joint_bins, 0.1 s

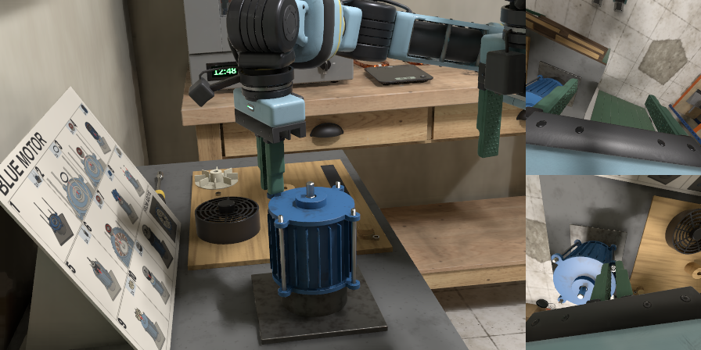R joints 131 16 -89 62 98 -99 -142, 617 -112 168, 0 0 -100, 17 -99 0, 9. L joints 142 36 -82 107 115 -105 76, 430 144 251, 0 0 -100, 0 100 0, 110. Torso joints 379. Base. Camera 837 624 479, -25 -90 -36, -95 29 -6

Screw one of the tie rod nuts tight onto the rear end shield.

129 128 127 128 129 128 170 15 128 128 128 128 128 128 128 255 128 128 128 128
